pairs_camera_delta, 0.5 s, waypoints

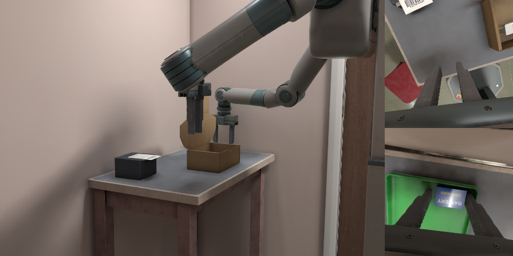R 148 100 2079, -1 99 13, 88 7 -47, 67. L 9 7 1521, 0 99 13, 62 -10 78, 30. Base. Camera 392, 0 -99 -13

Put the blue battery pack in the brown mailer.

R: position x=+1 y=+0 z=+0 grip=-14 | L: position x=+0 y=+0 z=+0 | base forward=+0 left=+0 turn_left=+0.0
